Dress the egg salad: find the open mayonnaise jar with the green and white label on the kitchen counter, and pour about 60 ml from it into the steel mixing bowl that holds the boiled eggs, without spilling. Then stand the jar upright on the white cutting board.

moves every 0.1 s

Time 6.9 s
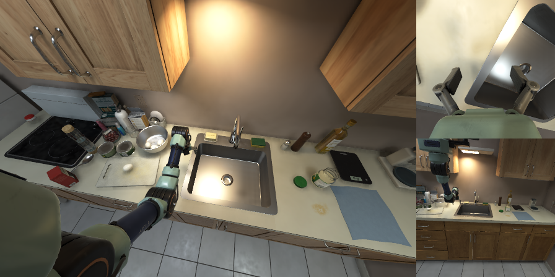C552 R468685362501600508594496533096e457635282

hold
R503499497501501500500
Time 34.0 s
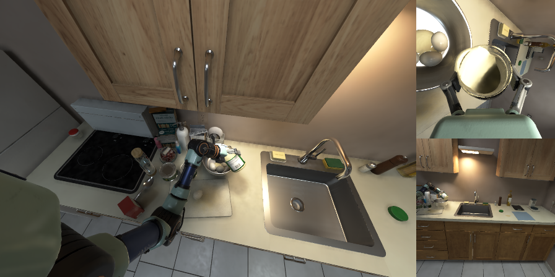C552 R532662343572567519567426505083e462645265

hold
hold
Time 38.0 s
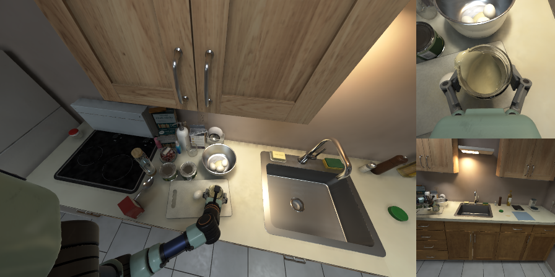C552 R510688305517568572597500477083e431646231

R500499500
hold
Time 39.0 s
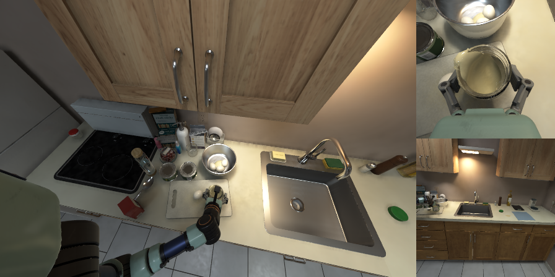C552 R511688305517567572597500477091e431646231

hold
R499499499
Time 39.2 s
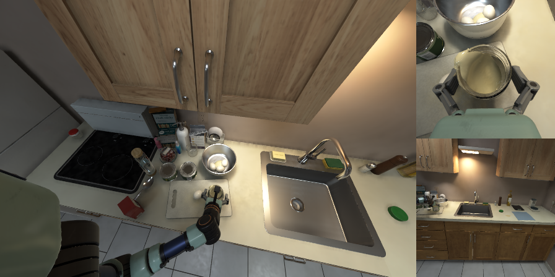C552 R511688305517567572597500477096e431646231

R498495495
R497489488
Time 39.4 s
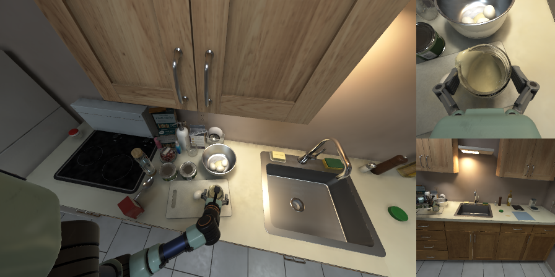C552 R510687304517567572597500477096e430646231

R495481480
R494475475
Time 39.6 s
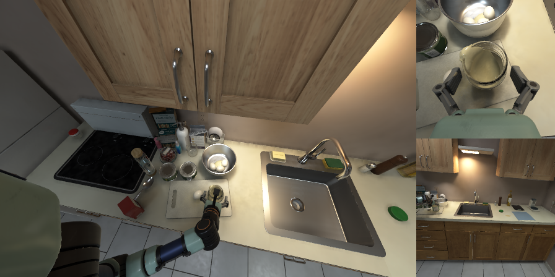C552 R509683300517567572597500477096e427646231

R493470471
R494467471
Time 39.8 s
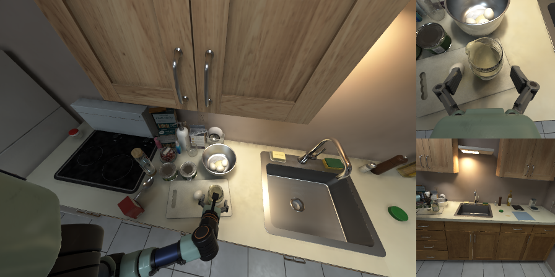C552 R508677293517567572597500477096e424645233

R494467472
R495472477
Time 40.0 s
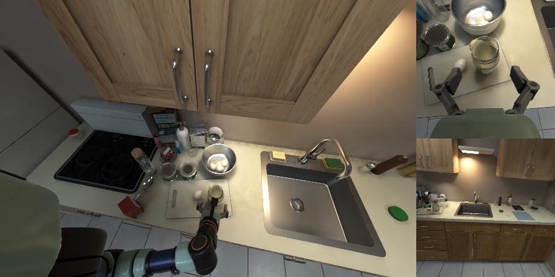C552 R506669287518567572597500477096e421644236

R496480485
R498488491
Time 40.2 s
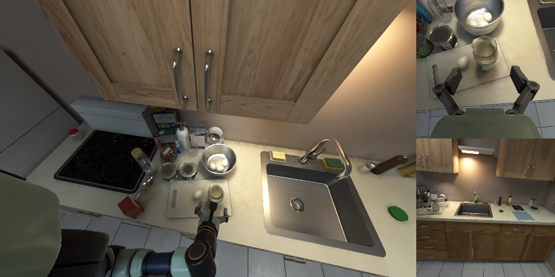C552 R505664283518567572597500477096e421644239

R499495496
hold
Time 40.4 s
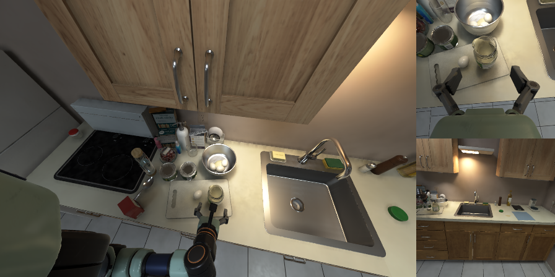C552 R505663282517567572597500477096e421644239

hold
hold
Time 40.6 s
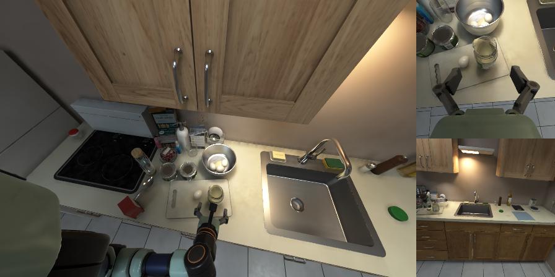C552 R505663282517567572597500477096e421644239

hold
hold
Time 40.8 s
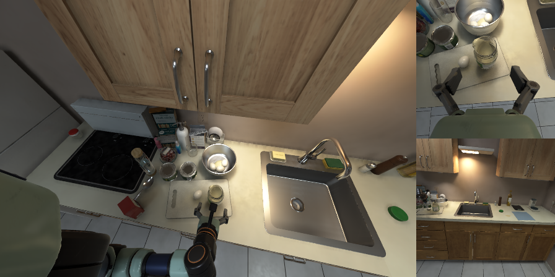C552 R505663282517567572597500477096e421644239

hold
hold
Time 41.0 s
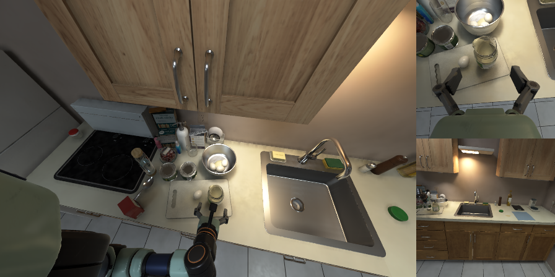C552 R505663282517567572597500477096e421644239

hold
hold
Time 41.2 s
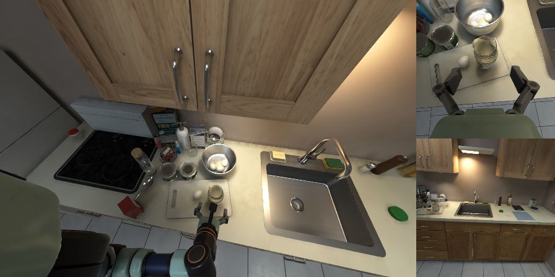C552 R505663282517567572597500477096e421644239

hold
hold
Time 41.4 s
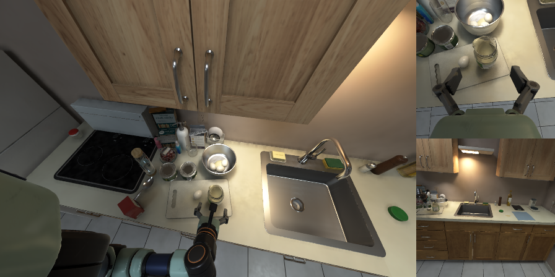C552 R505663282517567572597500477096e421644239

hold
hold
